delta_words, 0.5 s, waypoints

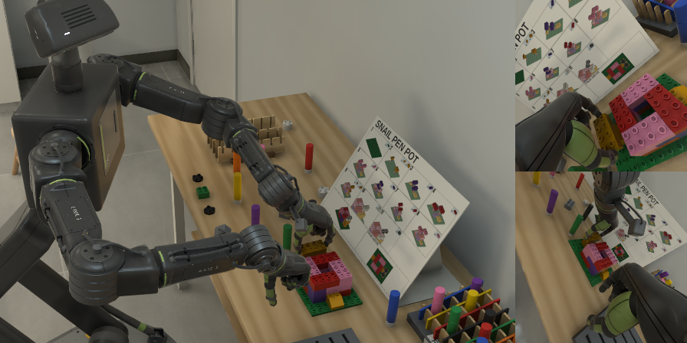R 67 1016 1110, 1 100 -1, 62 0 79, 27, tips 15 18 125, 15 76 125, 7 43 74, -10 40 66, -21 39 59. L 151 1071 1335, -3 99 11, -93 1 -36, 40, tips 16 -8 124, 15 -80 125, 7 -45 63, -10 -43 56, -22 -42 51. Base. Camera 1143, 1 54 84, 100 -2 0

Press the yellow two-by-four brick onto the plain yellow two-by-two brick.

R right 0 open 1t500500500i500500500m500500500r500501499l500500500 L left 2 down 3 away 5 tipnear 7 tipright 2 close 16t501474497i502524496m500500500r500501501l500500500 B500500500
